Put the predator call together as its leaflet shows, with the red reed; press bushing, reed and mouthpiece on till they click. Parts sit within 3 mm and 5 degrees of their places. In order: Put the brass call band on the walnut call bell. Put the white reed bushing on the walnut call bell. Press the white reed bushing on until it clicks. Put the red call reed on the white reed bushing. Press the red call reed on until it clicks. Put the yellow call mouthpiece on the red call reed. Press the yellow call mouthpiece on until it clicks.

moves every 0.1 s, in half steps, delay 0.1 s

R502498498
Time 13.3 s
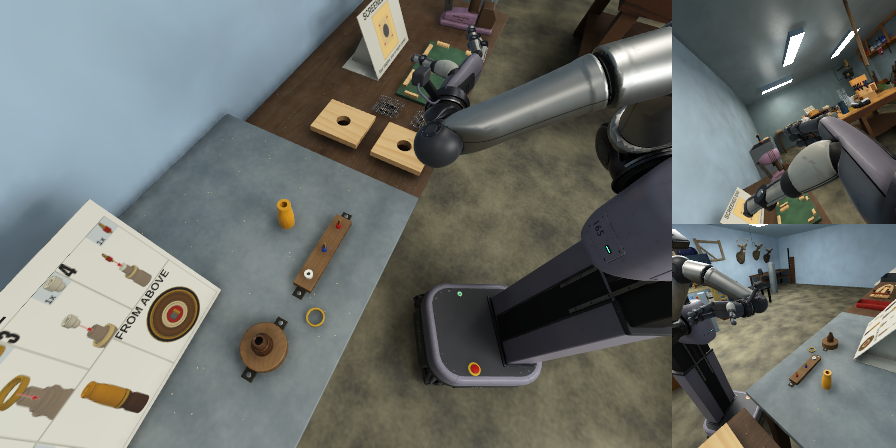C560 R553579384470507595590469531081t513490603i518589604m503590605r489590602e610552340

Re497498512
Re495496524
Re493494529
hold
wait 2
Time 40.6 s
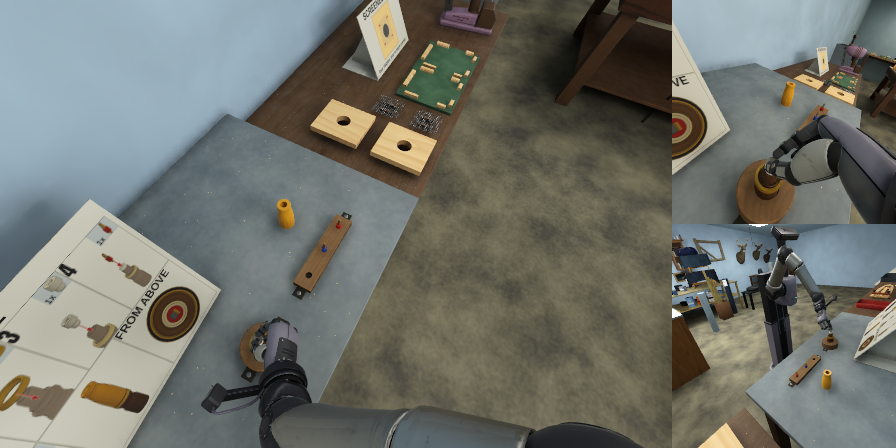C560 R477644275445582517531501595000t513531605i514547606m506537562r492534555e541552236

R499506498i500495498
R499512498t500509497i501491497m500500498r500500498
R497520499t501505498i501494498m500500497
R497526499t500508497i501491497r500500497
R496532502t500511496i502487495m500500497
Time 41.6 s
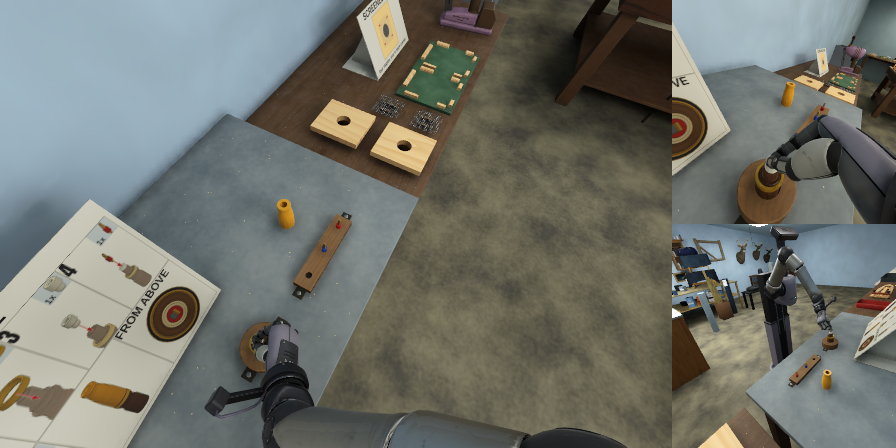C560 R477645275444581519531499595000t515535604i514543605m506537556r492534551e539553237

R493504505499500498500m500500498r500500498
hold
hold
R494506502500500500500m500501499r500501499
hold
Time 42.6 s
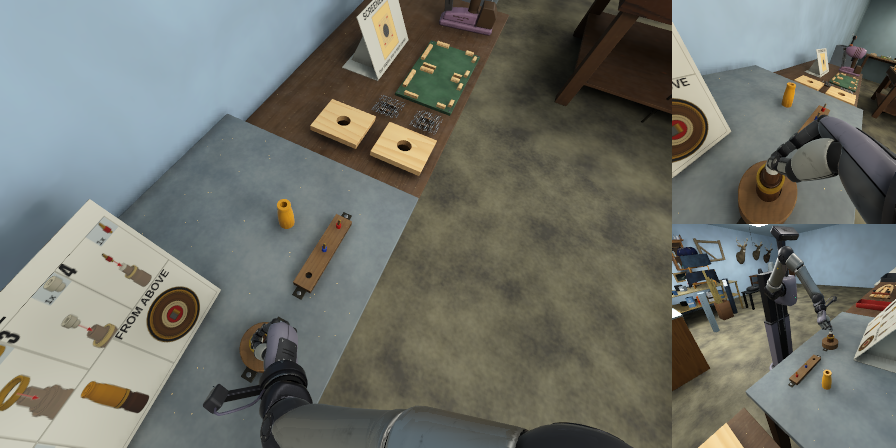C560 R477645276444581518531500595000t514535604i514542605m506538553r492535547e540553237

R512480508t500502498i501498499m500499502r500500502
R525464524500502500500t499490500i499510501m500500505r500499504
R543454554500504500500t499483500i498517501m500498507r500499506
R559454582500506500500i498517501m500499507
R572462603500508500500r500499505
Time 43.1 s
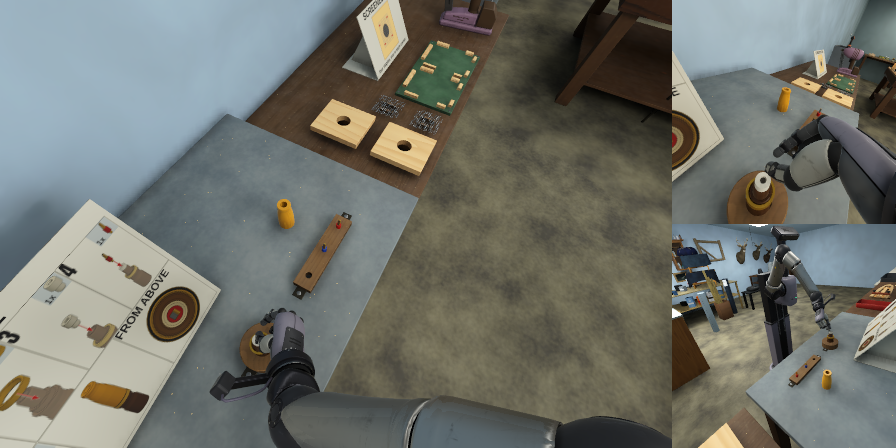C560 R481640280444581519532500595007t513525604i513553606m506536559r492535552e544550237

R576470614500510500500i499504500
R578478617500510500500t500500501
R579484619500510500500i500499500
R580494618500510500500
R580504618500510500500
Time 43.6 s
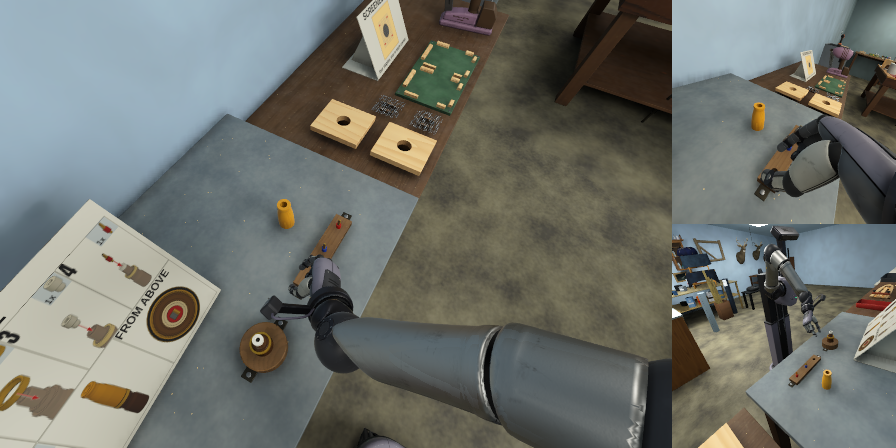C560 R495635302445581522537500593016t512519604i513560606m506536562r492534556e557549245

R578520617502510499500t500501500i500499499
R576534614502510499500
R571554607502508499500t500501500i500498499
R569570601500508500500i500499500
R564580593500508500500
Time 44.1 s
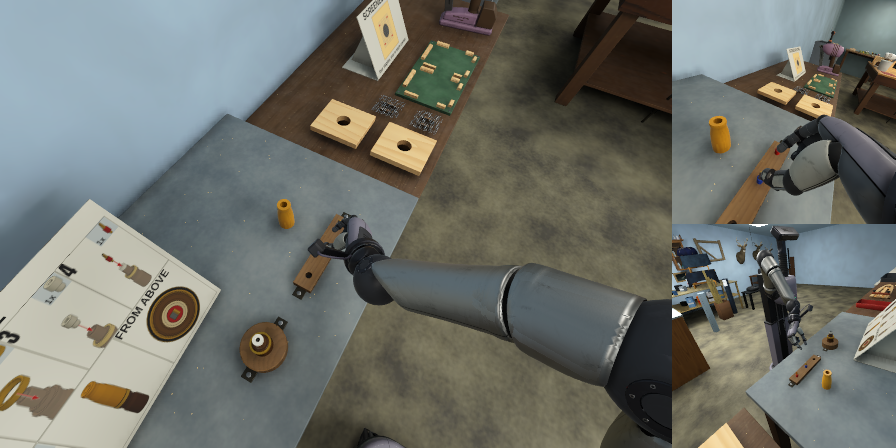C560 R509641325447581525543500590015t512520605i513559605m506536562r492534556e564554255

R558582584
R547572569502506499500
R536556552
R524534531
R512516514500502500500
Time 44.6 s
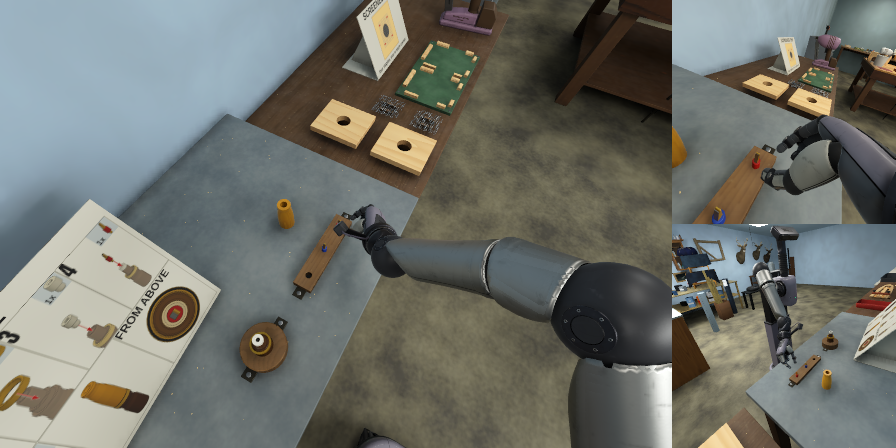C560 R519655340448581527546500589014t512520605i513558605m506536562r492534556e567567267

hold
hold
hold
R497500499
R483514507
R467530514
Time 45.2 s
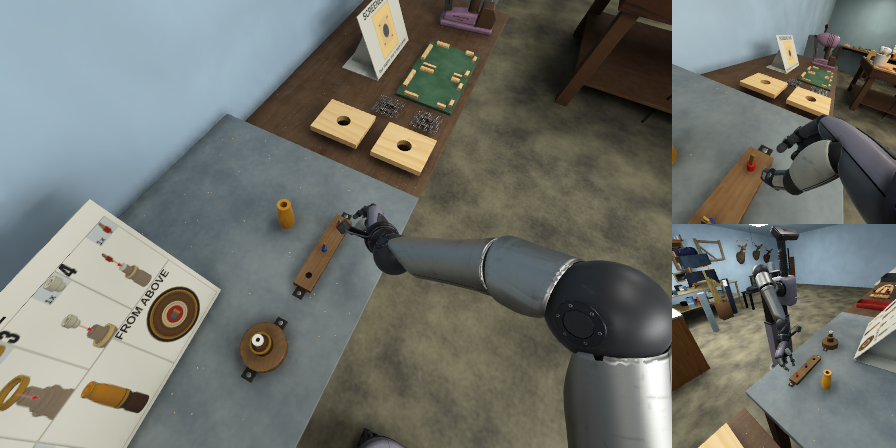C560 R520656341448581527546500589014t512520605i513558605m506536562r492534556e567569268

R462542518
R465546514
R478534509
R488518503
hold
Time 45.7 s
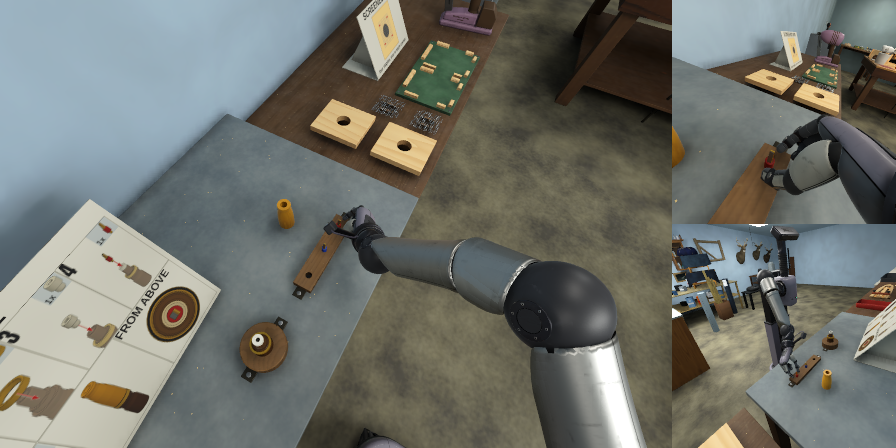C560 R514663344448581527547500589014t512520605i513558605m506536562r492534556e561575271

Rt500504500i500496500
Rt500505500i500495500
Rt500505500i500495500
Rt500505500i500495500
Rt500505500i500495500
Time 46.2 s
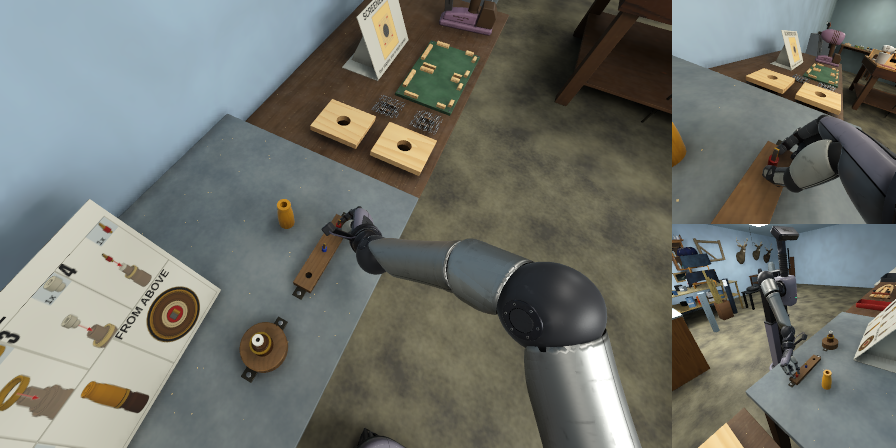C560 R514664344448581527546500589008t513524605i513554605m506536562r492534556e560576271

Ri501494500
Rt500505500i501494500
Rt500501500i501496500
Rt500505498i500495498r500500499
Rt500510496i501491496m500500498r500500498
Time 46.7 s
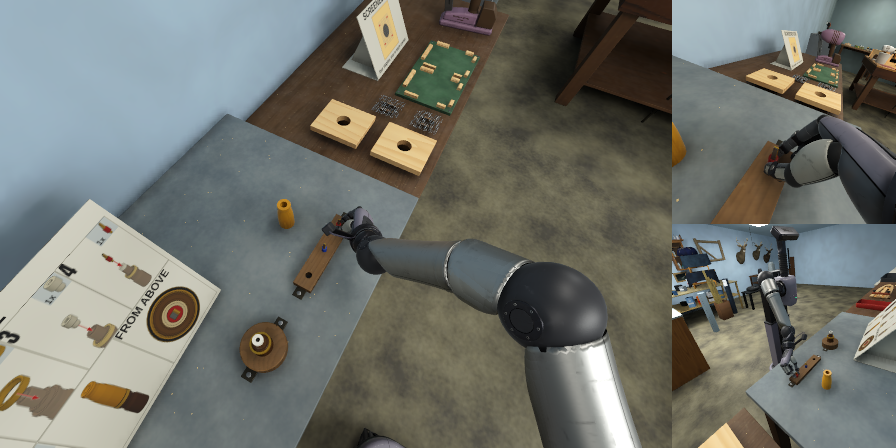C560 R514664344448581527546500589002t513528605i513549606m506536562r492534556e560576271

Rt501513495i502489495m500500497r500500497
hold
Rt501510497i501491497m500500497r500500498
Rt501506498i501494498m500500497r500500498
Rt501505499i501495499r500500498
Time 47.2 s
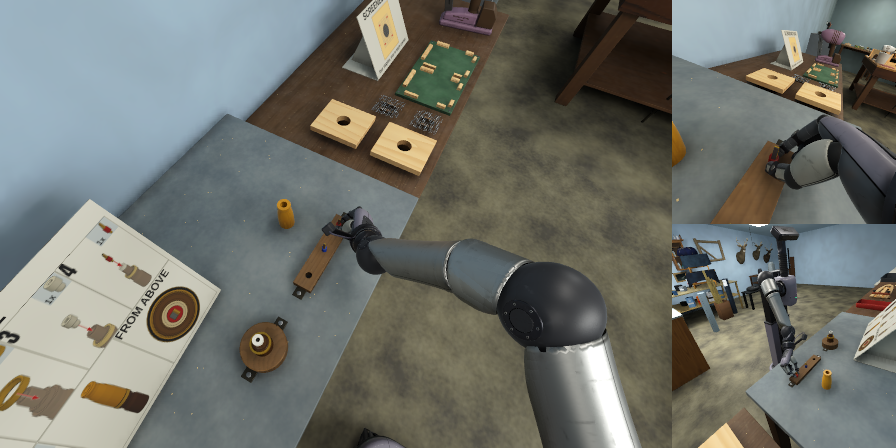C560 R514664344448581527546500589001t513529604i514548605m506536559r492534553e560577271

Rr500500498
Rm500501499r500501498
R499494498i500495498
R499478498
R498460494
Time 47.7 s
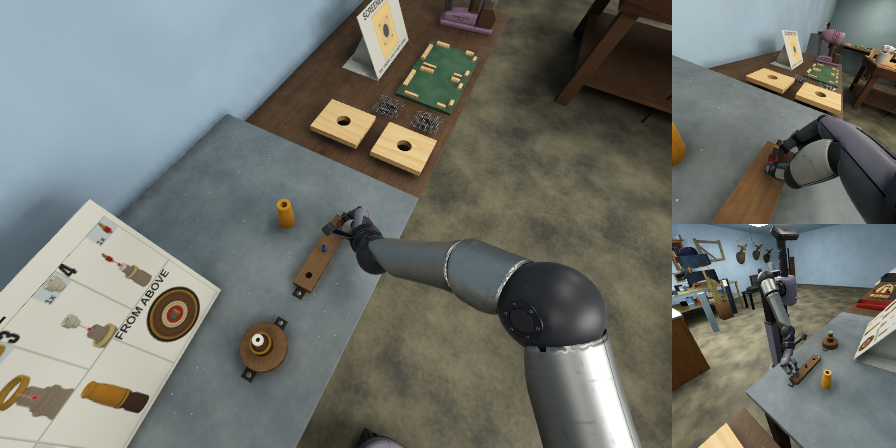C560 R514664344448581527546500589002t513528604i514549606m506537556r492535550e560576271

R489440472e503452475
R477426449e502436462
R468416420e499424451
R458412403e494418438
R453416385t501506498i501494498e491420430
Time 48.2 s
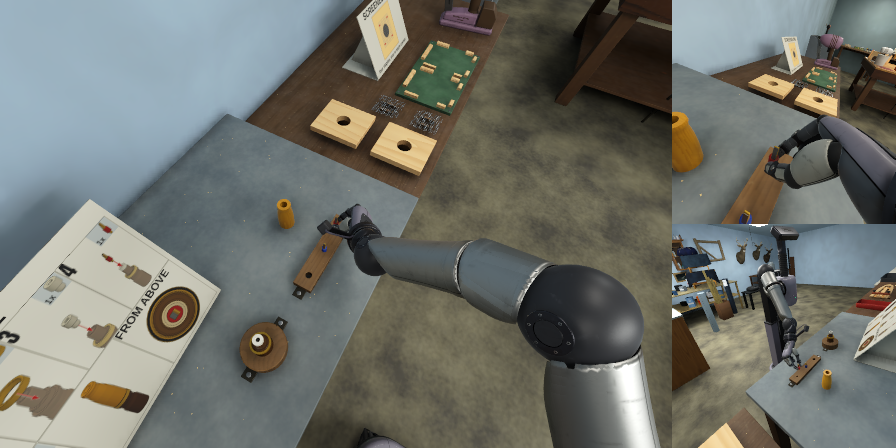C560 R511654339448581527547500589002t513528604i513549605m506537556r492535549e560568266

R450426376t501508498i501493498e486428428
R447444368t501509498i501492498m500500499r500501499e480440430
R443462364t501510497i501491497m500500498e474452435
R441478360t501510497i502489496r499501498
R440490358t501511496i502488495m500500498
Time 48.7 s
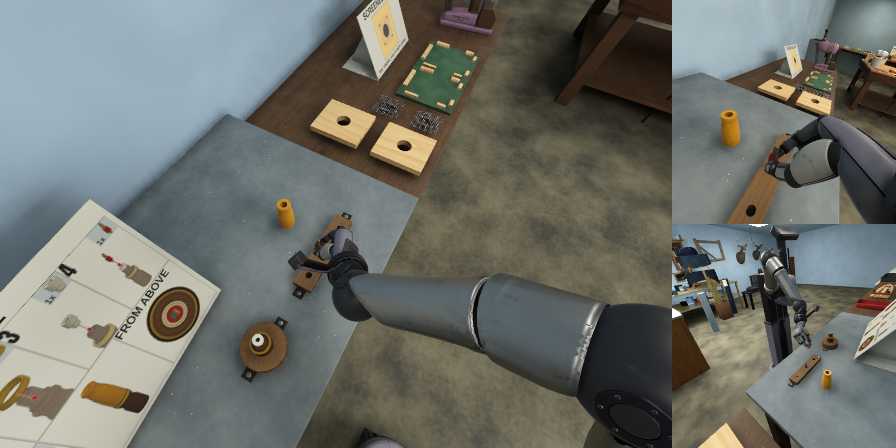C560 R501641316448581527547500588001t513529605i513549606m506537555r492535549e558554253

R440496358
R440498358i502489496
R441500360t501511497i501491497m500501499
R443500365t501507498i501494498
R453500383t501505499i501495499m500500501r500500501
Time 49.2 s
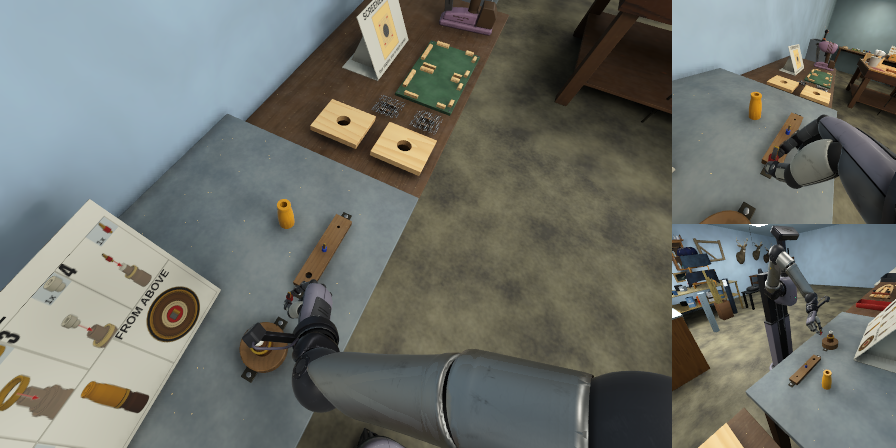C560 R490640289448581527547500588001t513529604i513548605m506537553r491536547e549550242

R462500407m500499502
R478500440r501499502
Rm500500502
hold
hold
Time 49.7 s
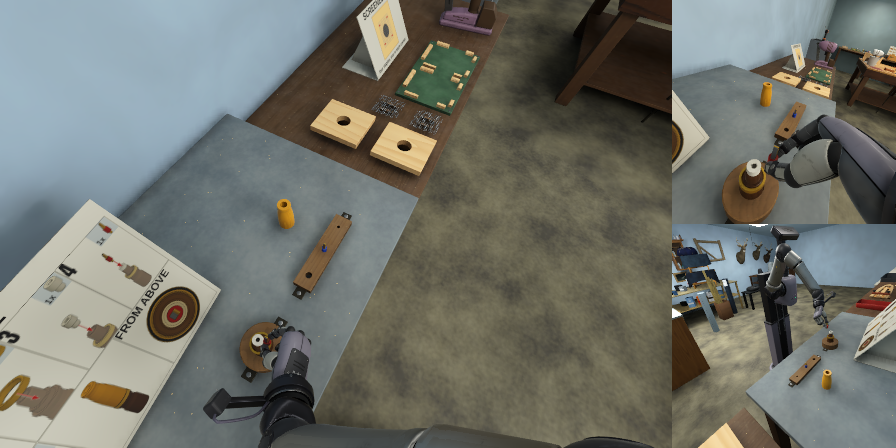C560 R483640273448581527547500588002t513529605i514549606m506537555r492535549e543550235

hold
R489498505
R480500510
R473502513501500497500
R473506513
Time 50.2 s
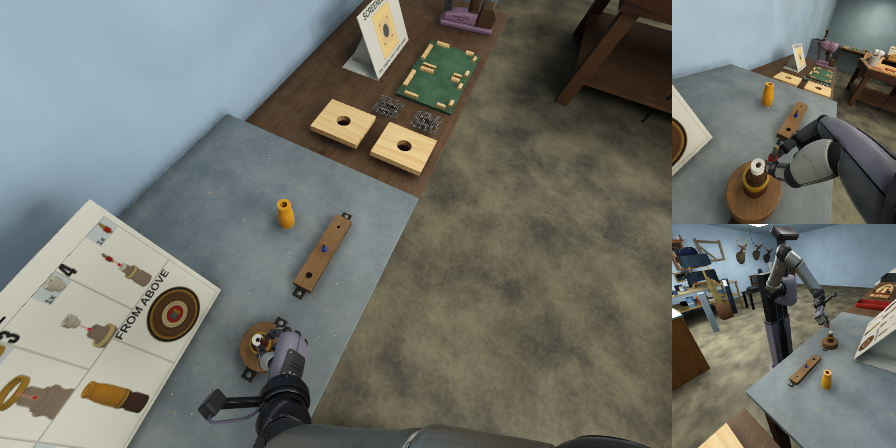C560 R481640273448581527546500589002t513529605i514549606m506538556r492535549e543550235

R478510509
R486514503502500499500
R494516500
R497516499
R499514498
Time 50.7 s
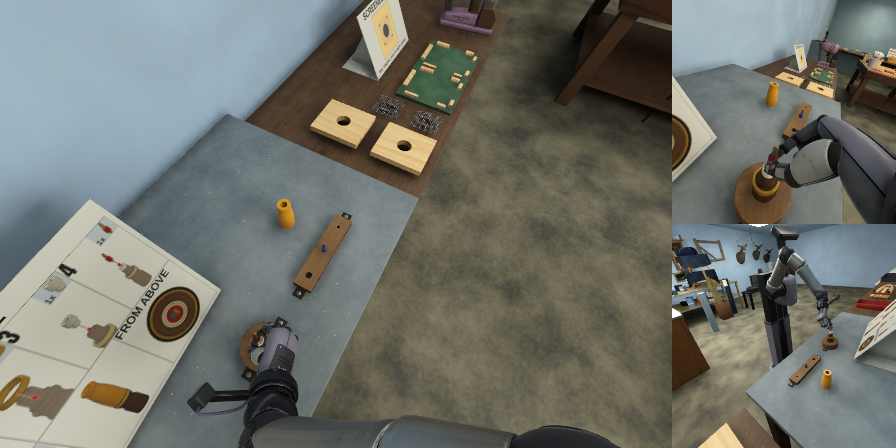C560 R478643275449582528547499588002t513529605i514549606m506538556r492535549e539553236

R499514498
hold
hold
hold
hold
Rt500503499i500497499
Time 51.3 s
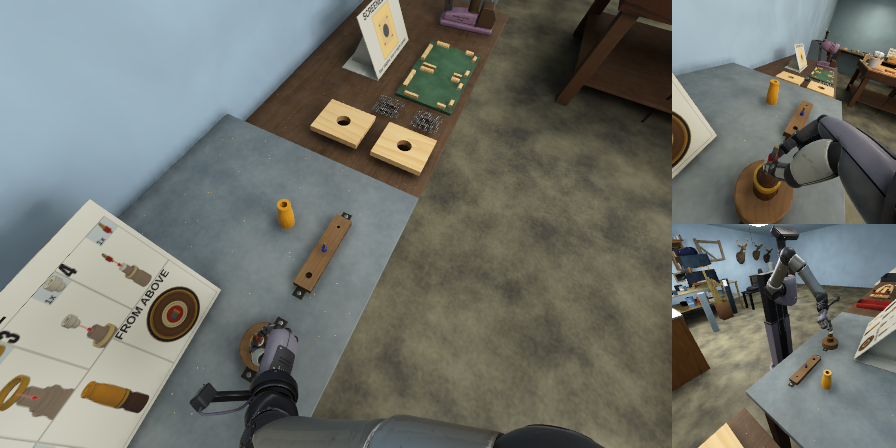C560 R478645275449581528547499588002t513529605i514549606m506538556r492535549e538554236

Rt499500500i500501500
Rt500498500i500502500
Rt500497500i500503500
Rt500496500i499504500
Rt500496500
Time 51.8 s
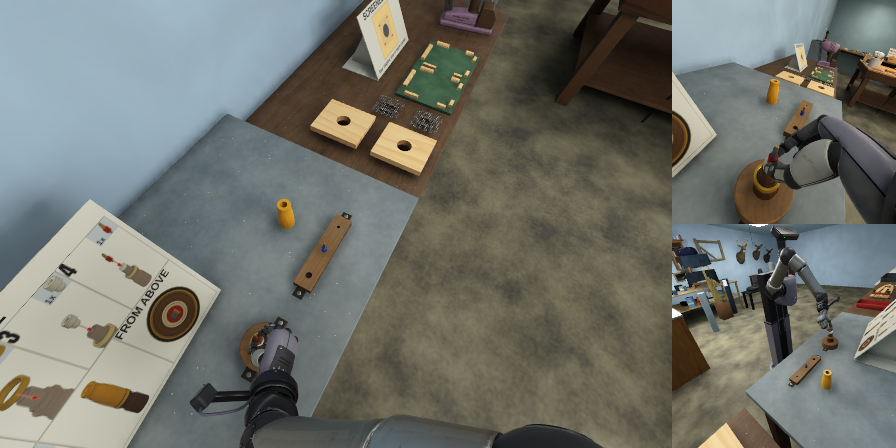C560 R478645275449581528547499589005t513526605i513551606m506538556r492535549e537554236

Rt500498500i500503500m500500502r500499503
Ri500502500r500499504
Rt500501500i500501500m500498504r500499505
Rm499499504
hold
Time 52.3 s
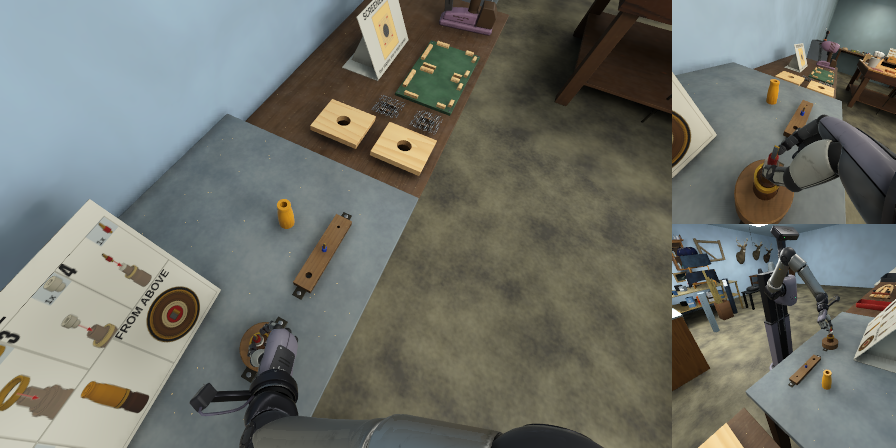C560 R478645275449581528547499588009t513524605i513555606m506536559r492534554e537554236

Rr500500501
Rm500500502
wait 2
R499486498499500503500
R497476499t499505500i500494500
R497476499t499506500i500493500
R499484498t500506500i501492500
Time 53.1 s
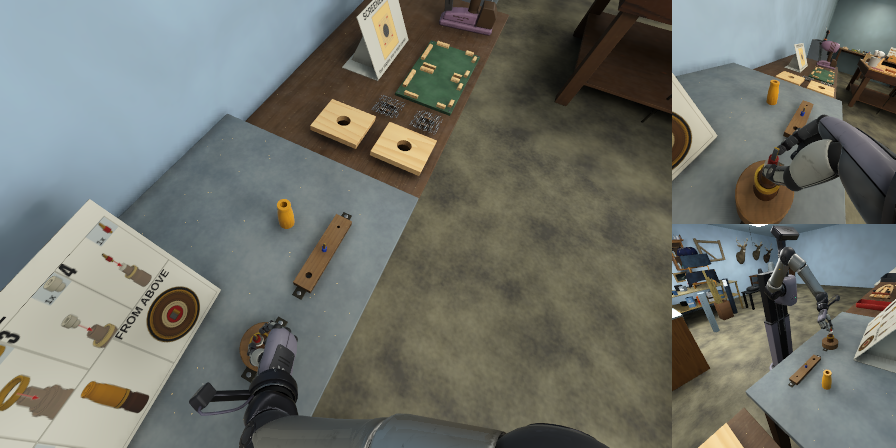C560 R478644275448581528547500589007t513525605i513554606m505536562r492534555e538554236

Rt500506499i501492499
Rt500506500i501493499
Rt500505500
Rt501503499
Rt501507497i502491497m500500498r500500499
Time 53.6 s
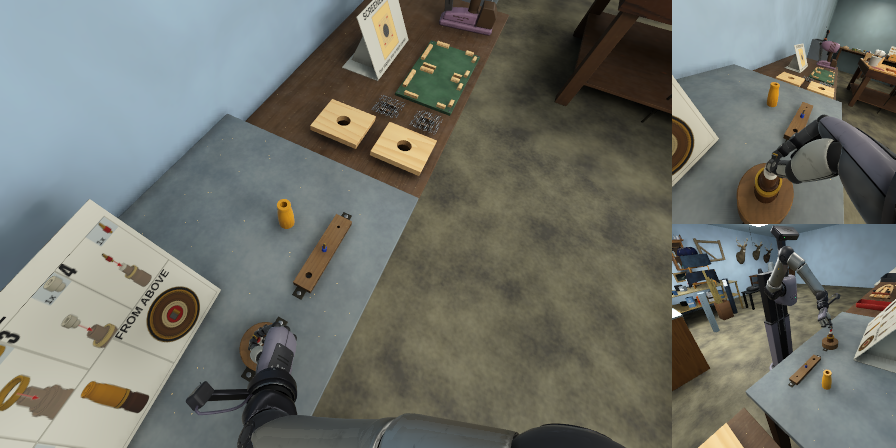C560 R477642275448581527547500589000t512532605i514546606m505536562r492534555e539553236

Rt501511495i502487495m500500497r500500497
hold
Rt501514495i502487495m500500497
R499502498i502488495m500500497r500500498
R499506498r500500498
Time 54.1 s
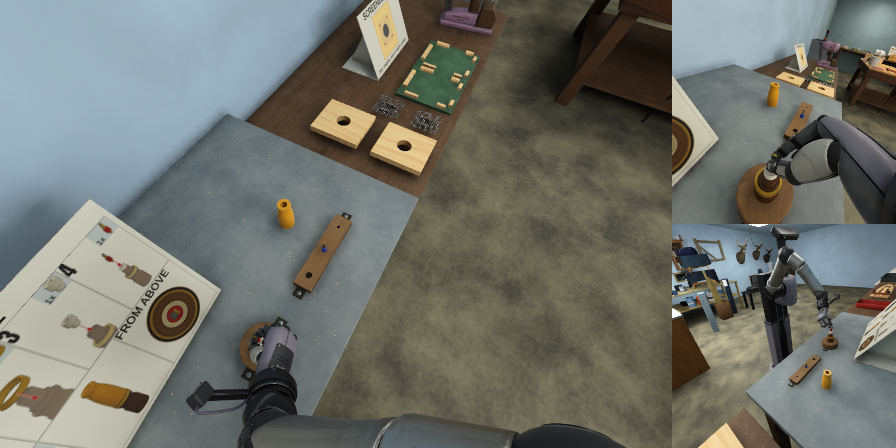C560 R477642275448581527547500588000t512532604i514544606m505536559r492534552e539553236

R499514498
R497518499t502512496m500500497r500500498
R497522499
R497526499t501512496r500500498
Rt500512496m500501498r500501498
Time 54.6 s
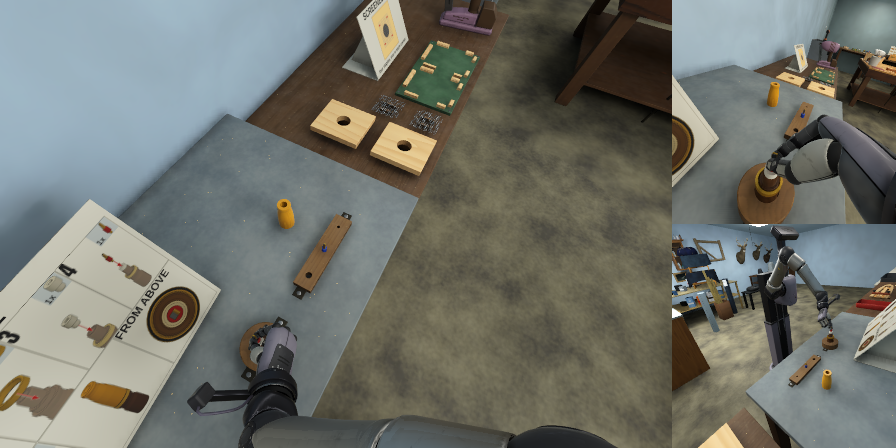C560 R477642275448580528547500588000t514532604i514544606m505536555r492534550e538553236

hold
R497512499
R497502499
R497494499i502487495r499501499
R499488498
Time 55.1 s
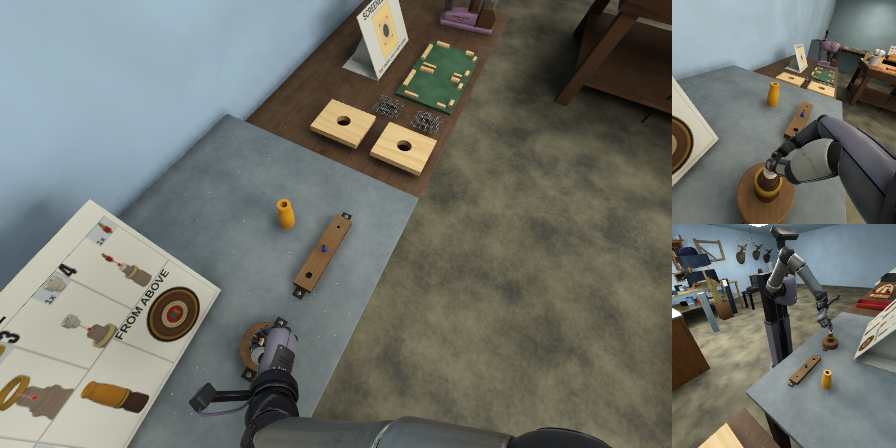C560 R478643275447580528547500588000t514532604i514544606m505537553r492535548e538554236

R499484498
R501482497
R501484497
R501488497t502512496r500501500
hold
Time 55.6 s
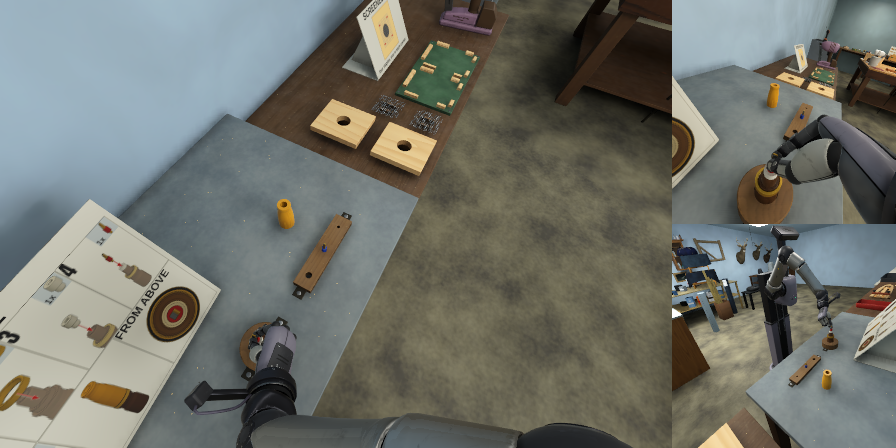C560 R477641275448581527547500588000t512533605i514544606m505537553r491536547e540552236

hold
hold
R501504497
R501510497
R501512497t503512496
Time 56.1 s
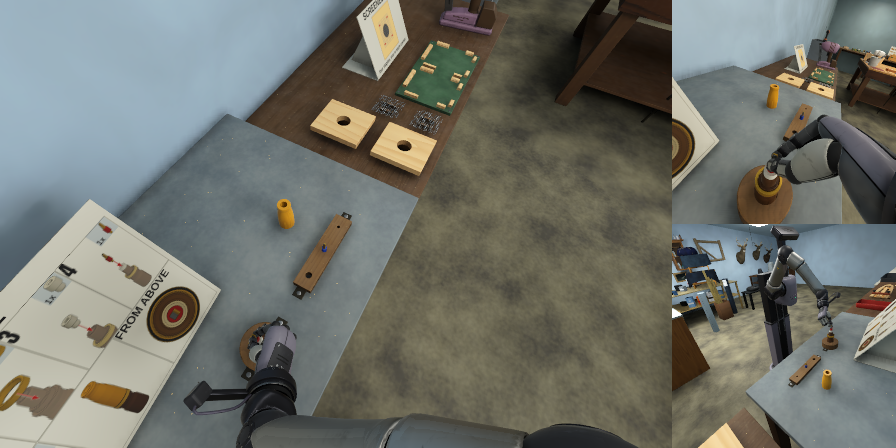C560 R477640275448581527547500588000t513533605i514544606m505537553r491537547e541552236

R499512498t503509497i502490497
Rt501503499i501497499
Rt499499500i500501500
Rt499498500i499502500
Rt499497500i499503500
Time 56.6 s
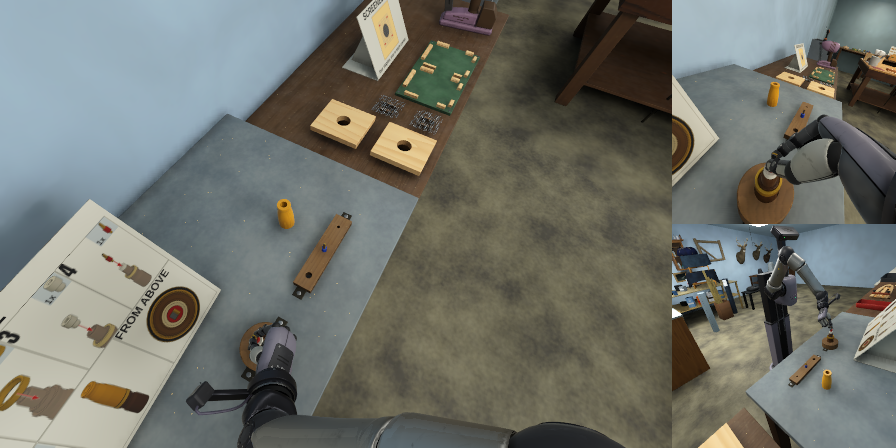C560 R477642275448581527547500589000t513532605i514545606m505537553r491537547e539553236

Rt499496500i499504500
Rt500493500i499508499m500500502r500499504
Rt500496500i499506500m500499506r501497505
Rm500500505r501498505
Ri500501500m500500503r500499505
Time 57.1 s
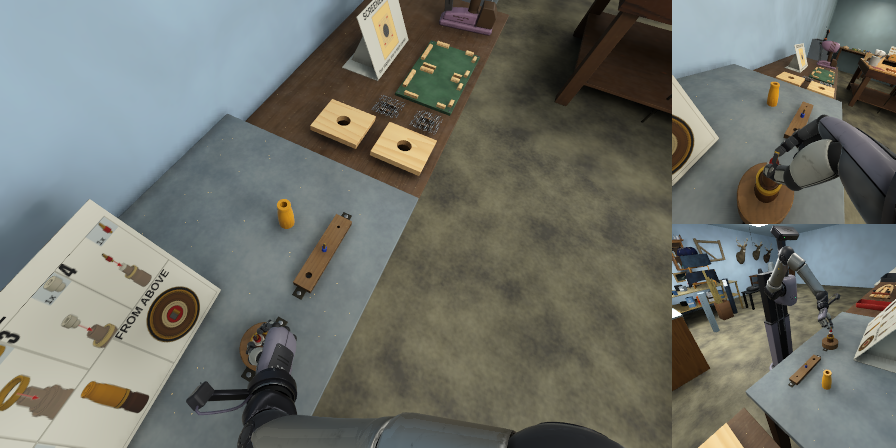C560 R477642275448581527547500589007t513525605i513552605m505537555r491535550e539553236

Rm500500502
Rm500500502r500500503
hold
Rm500500502
Rm500500502
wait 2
R516482491t500492500i500508500m500500501
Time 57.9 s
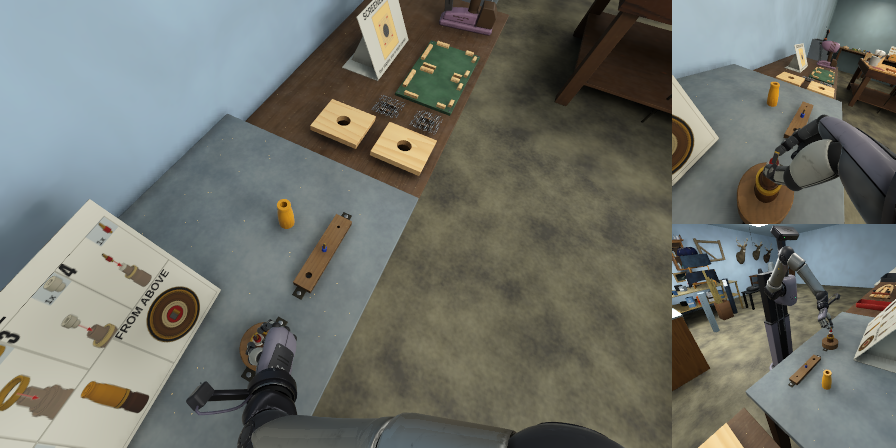C560 R477642275448581527547500589007t513525605i513553605m505537562r492534555e539553236

R533466486t500484500i500516500
R555456497
R572458518501500502500e568462498
R582470553
R584484585502500504500
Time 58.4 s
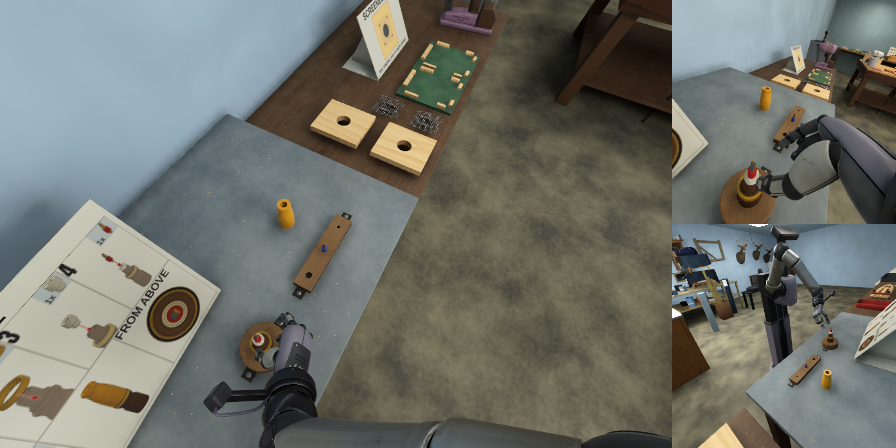C560 R485636276448581528546500589030t513510605i513569606m505537562r492534555e546548236

R575494610
R564500625502500504500
R546500635
R531502641503500503500
R515508643503500503500
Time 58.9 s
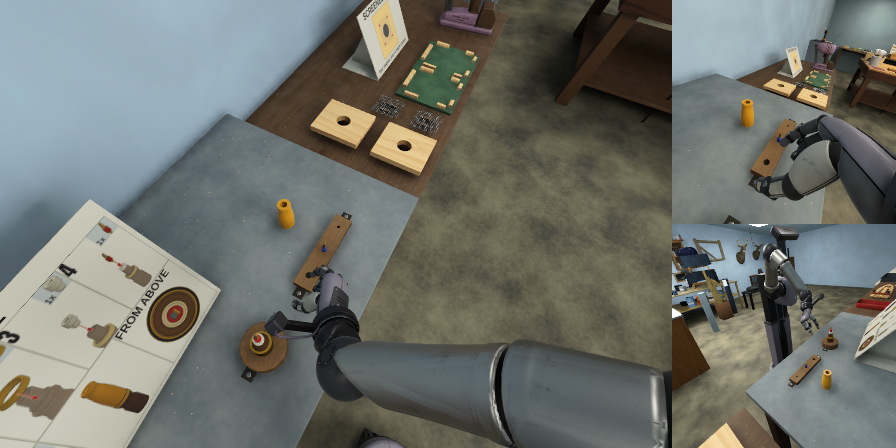C560 R498635297446579528546501589031t513509605i513569606m505537562r492534555e558547243

R504514643
R491524642503502503500
R481532639503502503500
R472540634
R469542625503500503500
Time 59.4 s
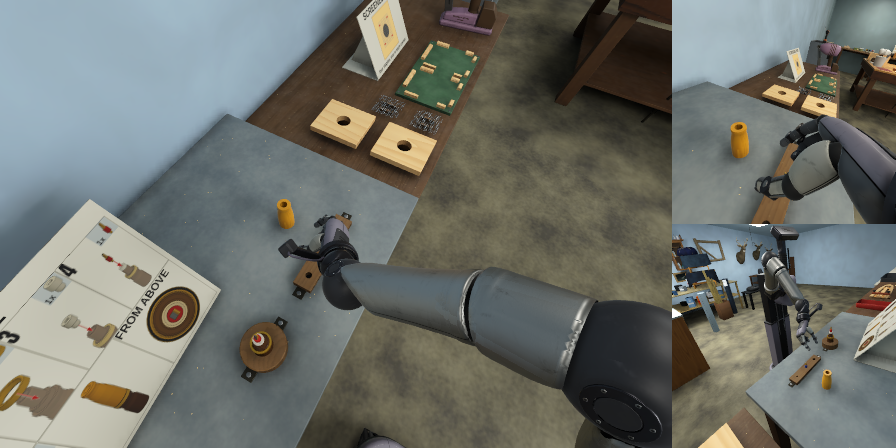C560 R497639325445578529547500588031t513509605i513569606m505537562r492534555e557556255

R469538605
R474530580
R483518548502500504500
hold
hold
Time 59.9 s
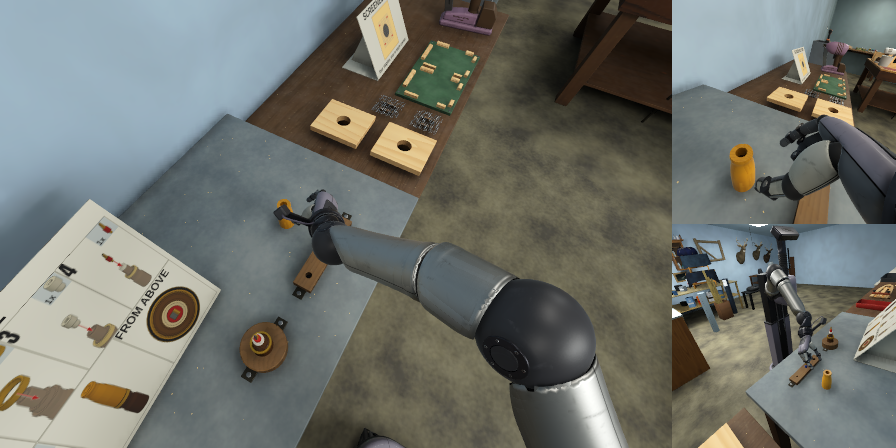C560 R492646343444577529547500589031t513509605i513569606m505537562r492534555e550570264

hold
hold
hold
R483506507
R467514515
R453524521
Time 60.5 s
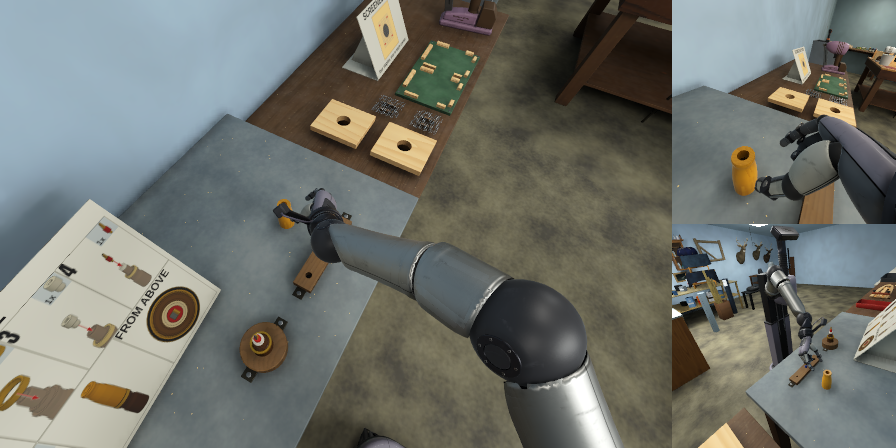C560 R491647344443577530547500588031t513509605i513569606m505537562r492534555e550572265

R448530525
R454532521
R467530515
R481522508
hold
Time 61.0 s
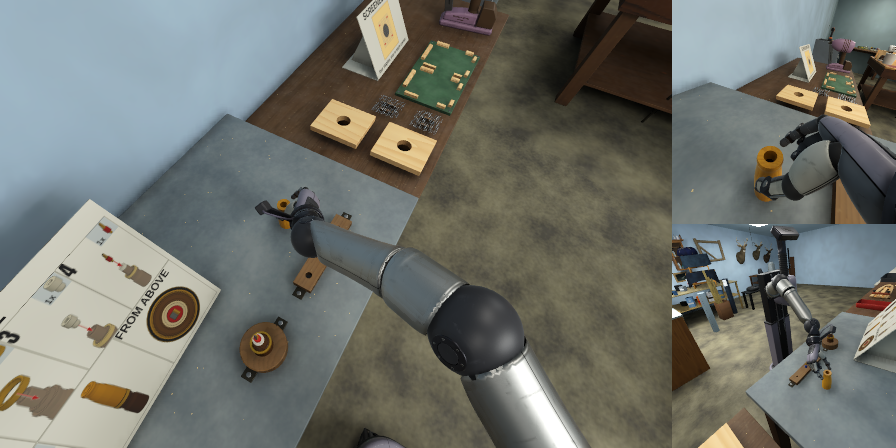C560 R483653348443577530547500588031t513509605i513569606m505537562r492534555e543582267

hold
Rt500505500i500496500
Rt500506500i500495500
hold
Rt500505500i500495500
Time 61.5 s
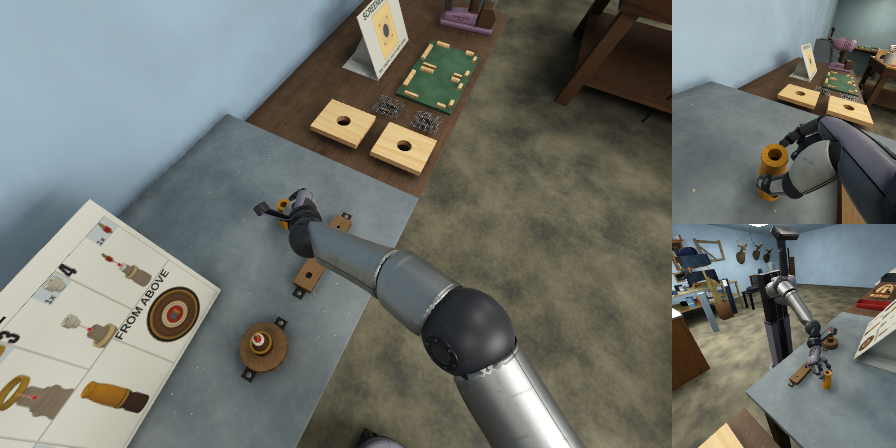C560 R482654348443577530547500588025t513513605i513566606m505537562r492534555e542585267

Rt500504500i500495500
Rt500504500i500495500
Rt500505500i500494500
Rt500500499i500494500
Rt500505499i500495499
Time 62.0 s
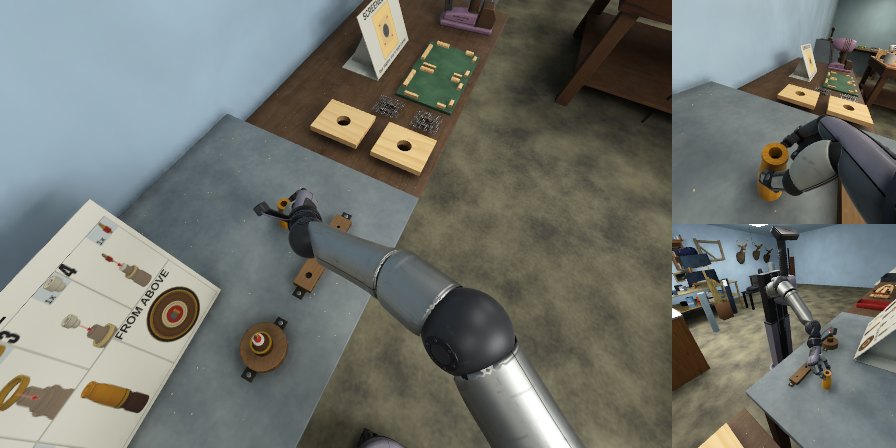C560 R482654348443577530547500588018t513517605i513560606m505537562r492534555e542585267

Rt501514496i502487496m500500498r500500498
Rt502524493i503480493m500500497
Rt502526492i503478492r500500497
Rt502526492i503478492m500500497
Rt501518496i502485496m500500497r500500498
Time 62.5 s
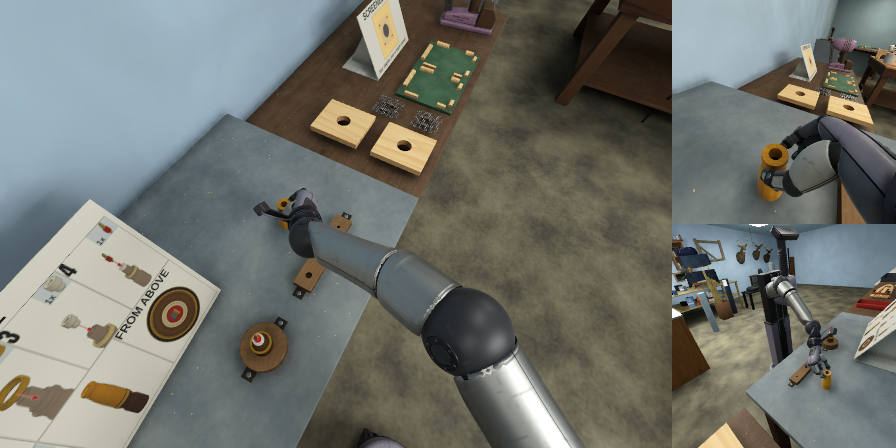C560 R482654348443577530547500588014t513520604i513557605m506537560r492534553e542585267

Rt501513497i501489497r500500498
Rm500500497r500500498
Rt501512497r500500498
Rm500500497r500500498
Rt501514497i502486496r500500498
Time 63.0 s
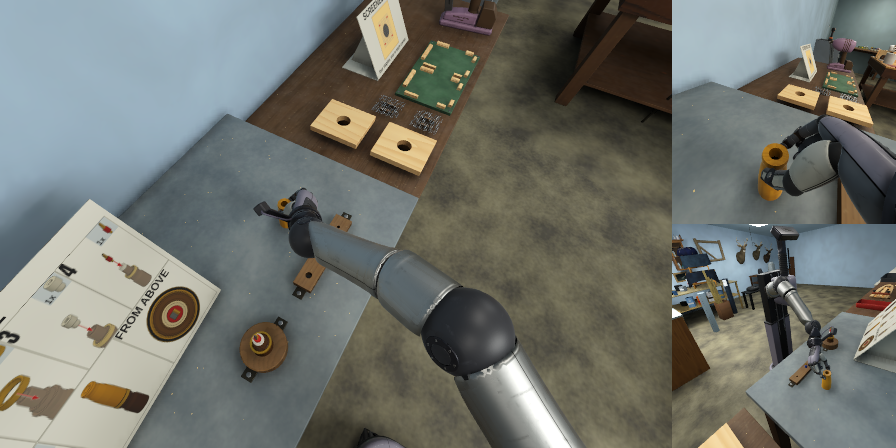C560 R482653348443577530547500588014t513520604i513558605m506537555r492534549e542585267

R501496497t502518495i503482494r500501498
R500480494t502521494i503480493m500501499
R500460485t501513497i501488497m500501499r500501499
R499444455502496499500r500501499
R501438422502494499500
R501434390500492500500
